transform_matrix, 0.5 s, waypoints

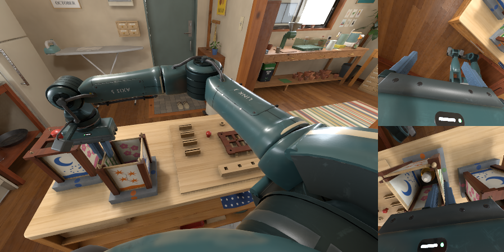R 482 4 177, 1 0 -100, 39 92 1, 16. L 352 385 342, 0 0 -100, 0 -100 0, 110. Base. Head -35 40. Camera 99 -49 528, 63 -44 -64, -57 -82 0
right matrix: -0.919 0.394 0.011 0.482 0.394 0.919 0.001 0.004 -0.009 0.005 -1.000 0.177; gripper: 0.016
left matrix: 1.000 0.001 0.000 0.352 0.001 -1.000 0.000 0.385 0.000 0.000 -1.000 0.342; gripper: 0.110
base: 0.000 0.000 0.000
head: -0.610 0.697

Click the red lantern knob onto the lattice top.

right matrix: -0.798 0.603 0.007 0.481 0.603 0.798 -0.007 -0.068 -0.010 -0.002 -1.000 0.247; gripper: 0.031
left matrix: 1.000 0.001 0.001 0.352 0.001 -1.000 0.000 0.385 0.001 0.000 -1.000 0.342
head: -0.602 0.698
